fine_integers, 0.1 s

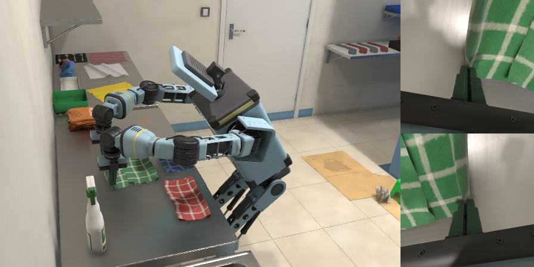R 651 -46 931, 5 -1 -100, 99 11 5, 3. L 638 185 931, 5 1 -100, -99 -9 -5, 2. Base. Camera 736 1601 1887, -28 -84 -46, -95 30 3
65070,-4581,93096,20676,23077,380,252,63780,18494,93112,-22909,20872,-551,238,0,0,0

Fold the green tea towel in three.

64110,-4542,94220,20496,22875,834,0,62716,18157,94355,-22676,20676,-934,109,-18,13,2
